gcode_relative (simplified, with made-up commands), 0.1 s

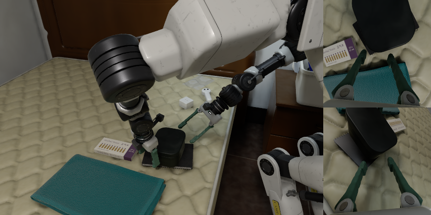R 489 316 63, 19 71 -68, 83 26 50, 68. L 417 532 73, 27 -19 -95, -93 -30 -21, 69. Camera -293 789 772, 77 -35 -53, -42 -91 -3

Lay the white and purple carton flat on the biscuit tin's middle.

T1 G91 G1 X6.7 Y-20.8 Z7.6 A-2.5 B0.0 C-0.4 S68.1
T2 G91 G1 X-0.2 Y2.0 Z12.6 A-1.0 B-0.4 C5.2 S108.9
